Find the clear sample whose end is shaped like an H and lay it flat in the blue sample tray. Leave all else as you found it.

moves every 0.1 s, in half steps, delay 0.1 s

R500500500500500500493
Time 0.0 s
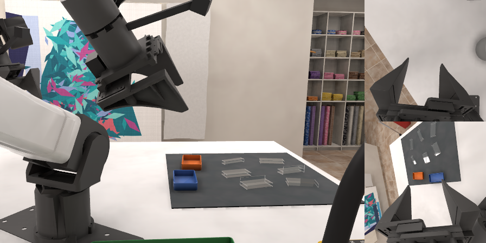C509 R502517380543582537503540408075 L413522434543587477439510421075

R505502511504508507500
R513504527514518517500
R528516542518532531500
R541530552520548542500
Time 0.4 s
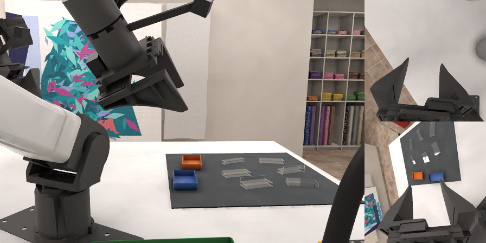C509 R502518380542584536500539408068 L413522434543587477439510421075

R553540558521558551500
R558544562519566554500
R562548565520570556500
R562550565519574557500
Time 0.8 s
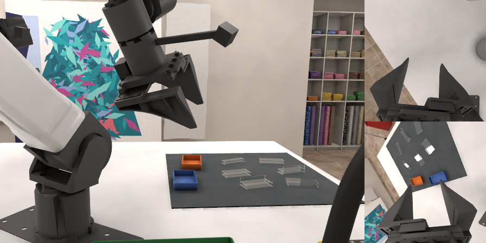C509 R508525384530591527469536412068 L413522434543587477439510421075

R561556563515578559500
R555558557514580561500
R552556554512582562500
R552556554512582562500
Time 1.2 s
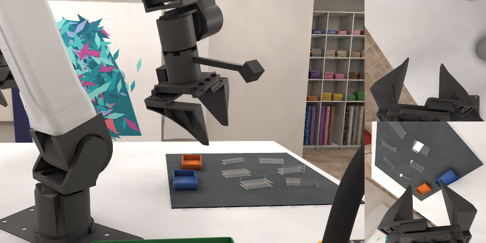C509 R516533391513597521435524428068 L413522434543587477439510421075

R553556551511580557500
R551554548510574551500
R543550539508564545500
R534542533505552537500
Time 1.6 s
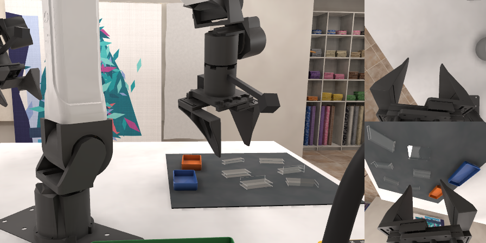C509 R524541397497598521412507454068 L413522434543587477439510421075

R527534526505542530500
R519524518505532523500
R513516513504522517500
R508510509503516512500
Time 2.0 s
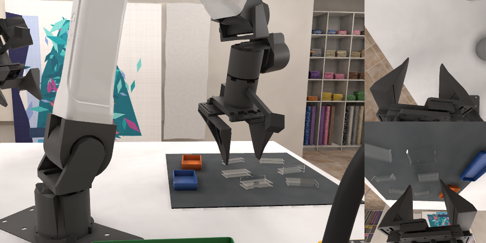C509 R528546400489596524405496470068 L413522434543587477439510421075

hold
hold
hold
hold
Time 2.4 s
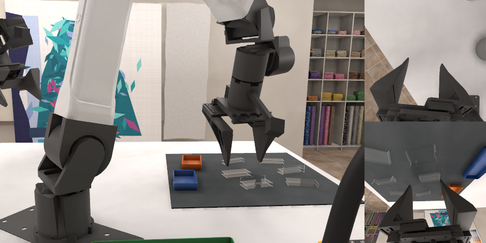C509 R529547400487596525404494474068 L413522434543587477439510421075

R493500512504506502500
R485502517508508502500
R476520514505508504500
R471540510503508508500
R469546504499506510500
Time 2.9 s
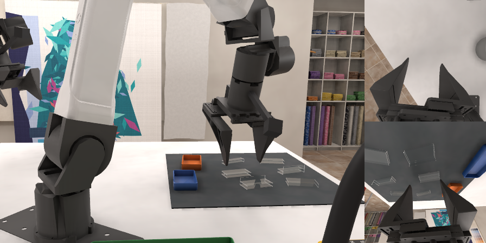C509 R528547401487596526403494476068 L413522434543587477439510421075

R474540505
R486530507
R490526507
hold
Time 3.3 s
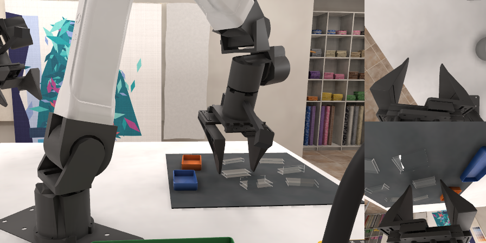C509 R525551401485595526403491478068 L413522434543587477439510421075

hold
R491516504499500506500
hold
hold
R491514504499500506477
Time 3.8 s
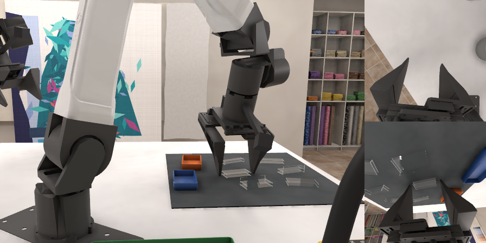C509 R525552401485595526403491478068 L413522434543587477439510421075

hold
hold
R487514502497500507493
hold
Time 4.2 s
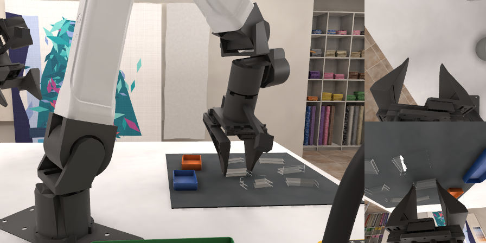C509 R526552401486595527403492478049 L413522434543587477439510421075

hold
R492482506501500502504
R498454508503504498500
R503436505499522496500
R509422499496544491500
R507420496495568484500
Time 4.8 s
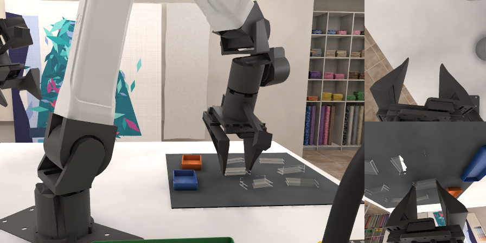C509 R525551401486595526402491481049 L413522434543587477439510421075

R496430491495588484500
R475448483494600487500
R458462477493608490500
R442480471493612493500
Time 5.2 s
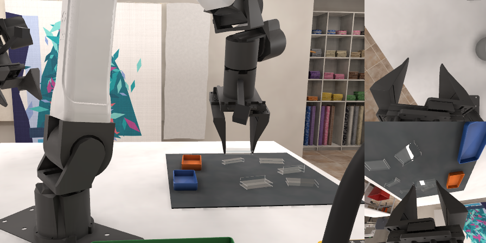C509 R525541400501596527401497511049 L413522434543587477439510421075

R437490467494616494500
R437496467493616493500
R437498467494618492500
R437500463492618491500
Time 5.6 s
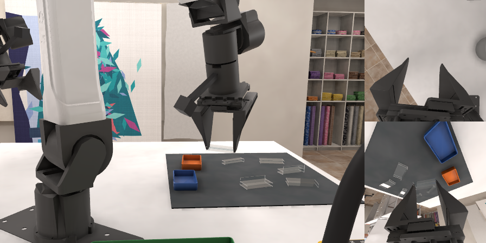C509 R517540396512597521415500552049 L413522434543587477439510421075

R435500459492618491500
R436502461492618491500
R437504463493616490500
R440510468494610492500
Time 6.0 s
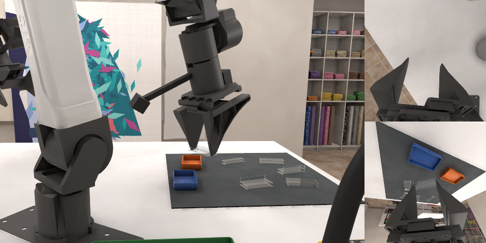C509 R508540392522597510446503584049 L413522434543587477439510421075

R447518475497602492500
R463528484498586494500
R476536492497570495500
R484538494496552498500
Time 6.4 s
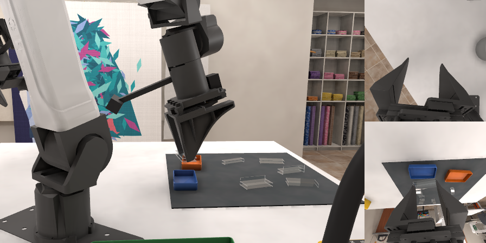C509 R502542389526596499483505598049 L413522434543587477439510421075

R489536495496536498500
R492532496
R494526494
hold
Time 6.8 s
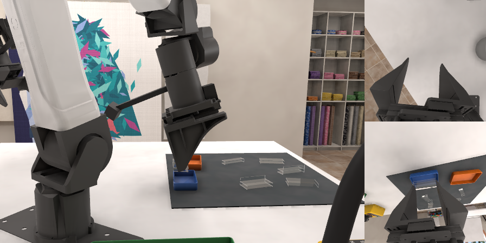C509 R500546388526596494500507600049 L413522434543587477439510421075

hold
R500510500497502499500
hold
R500510500497500499500
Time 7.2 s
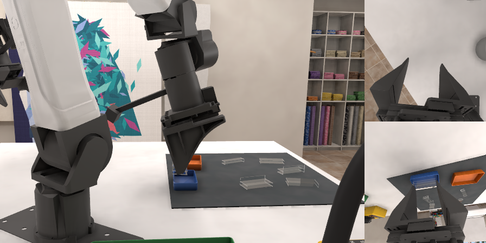C509 R500546388526596493502507600049 L413522434543587477439510421075

hold
hold
R514504500502500492500
R526504500504500485500
R528512498503500486500
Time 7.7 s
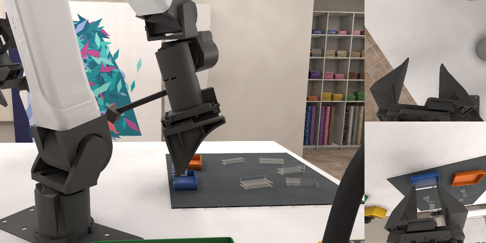C509 R500547388526596493502507600049 L413522434543587477439510421075

R524522496499500488500
R518528495
R513530494
R509532492496500498500
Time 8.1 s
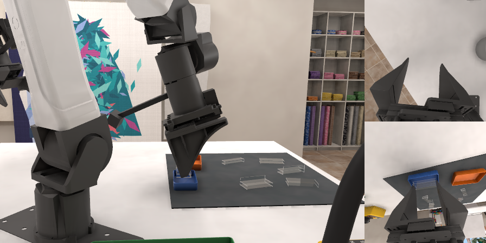C509 R502548389529595494502506600049 L413522434543587477439510421075

R505532489
R503528491
R503522491
R503516491497500499500
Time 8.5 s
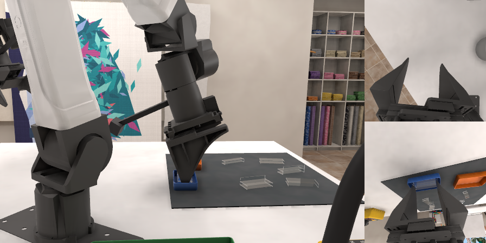C509 R502551388530595493502506600049 L413522434543587477439510421075

hold
R504512492
hold
R503512493497500499510
R503512493497500499505
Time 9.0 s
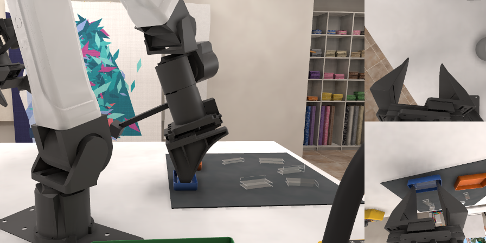C509 R502552388530595493502506600049 L413522434543587477439510421075

hold
R503512493497500499497
hold
hold
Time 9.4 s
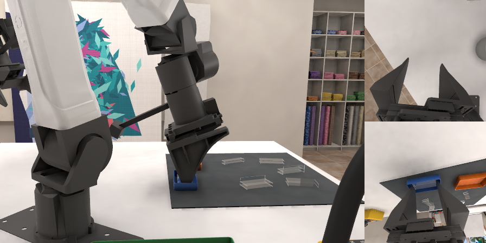C509 R503552388530595494502506600052 L413522434543587477439510421075

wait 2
R501492502502502499500
R502474511506502498503
R501460512
R501442512
R501414509
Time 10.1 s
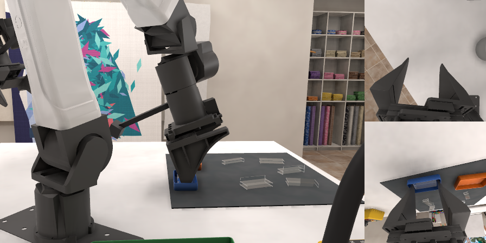C509 R502552388530595493502506600055 L413522434543587477439510421075

R497390502
R489376491
R478374478
R474390472
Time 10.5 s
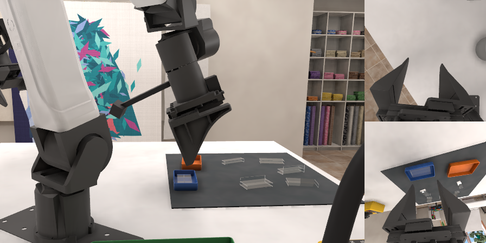C509 R504541390533594497502502600055 L413522434543587477439510421075

R472414468
R473446470
hold
R485482484
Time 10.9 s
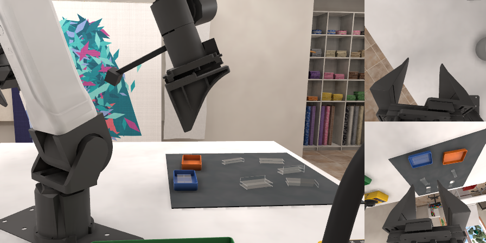C509 R502528388533594498502502600055 L413522434543587477439510421075

hold
hold
hold
hold
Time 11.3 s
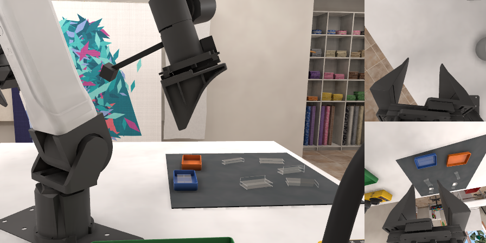C509 R500527386531595494502505600055 L413522434543587477439510421075

hold
hold
hold
hold
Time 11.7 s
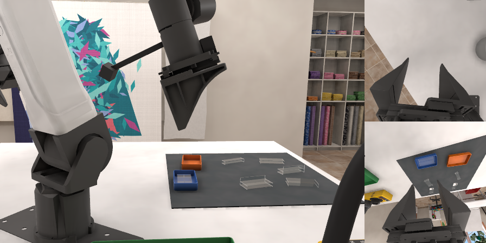C509 R500527386531595494502506600055 L413522434543587477439510421075

hold
hold
hold
hold
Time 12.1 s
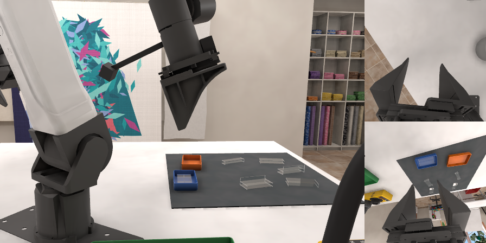C509 R500527386531595494502506600055 L413522434543587477439510421075

done
